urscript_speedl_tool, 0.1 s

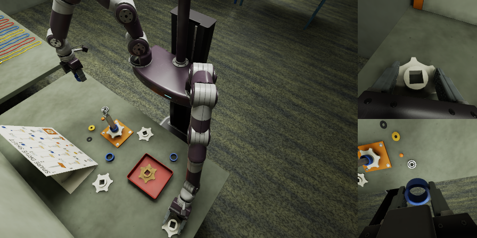R -507 686 674, 0 100 -1, -80 1 60, 47. L 9 972 -15, -39 57 -72, -88 0 48, 71. Base. Camera 1001, 4 85 52, 100 -4 0

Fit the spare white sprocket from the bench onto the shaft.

speedl(in_tool([0.000, 0.000, 0.000, 0.00, 0.00, 0.00]), a=5) # right
rq_move(155) # right
speedl(in_tool([-0.011, 0.001, 0.005, 0.00, 0.00, 0.00]), a=5) # left
rq_move(63) # left
set_base([0.000, 0.000, 0.00])
